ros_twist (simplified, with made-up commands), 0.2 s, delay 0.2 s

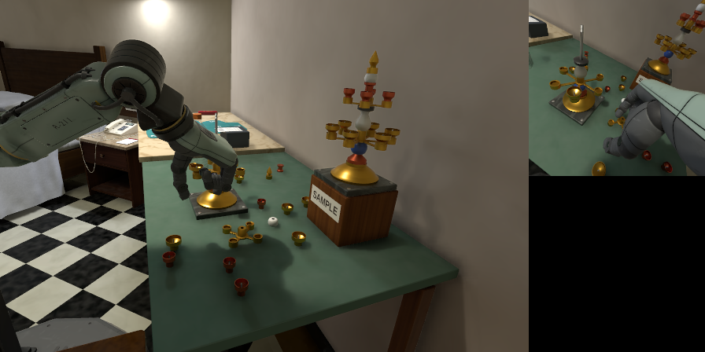R 422 54 116, -16 23 -96, 91 42 -5, 30, tips 19 22 149, 20 90 150, 8 52 90, -13 48 80. Base. Camera 493 -496 366, 9 93 -37, 100 -8 5

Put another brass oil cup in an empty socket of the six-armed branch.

twist: {linear: {x: -0.102, y: -0.087, z: -0.127}, angular: {x: 0.29, y: 0.07, z: 0.45}}
gripper: {position: 0.030}
thumb: {thumb_x: 0.000, thumb_y: 0.000, thumb_z: 0.000}
index: {index_x: 0.000, index_y: 0.000, index_z: 0.000}
middle: {middle_x: 0.000, middle_y: 0.000, middle_z: 0.000}
ring: {ring_x: 0.000, ring_y: 0.000, ring_z: 0.000}
cmd_vel: {linear: {x: 0.000, y: 0.000}, angular: {z: 0.00}}
